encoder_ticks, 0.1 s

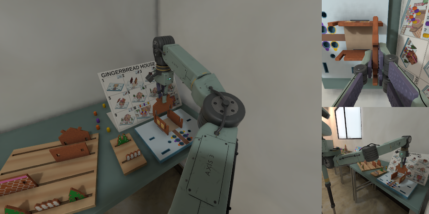R joints 47 105 -82 59 -81 105 -96, 833 -171 160, 0 0 -100, 93 37 0, 7. Torso joints 613. Base. Camera 242 -20 540, 80 -19 -57, -23 -97 0
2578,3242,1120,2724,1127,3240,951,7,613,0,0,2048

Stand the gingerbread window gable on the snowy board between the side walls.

2584,3233,1120,2734,1127,3232,954,0,613,0,0,2048
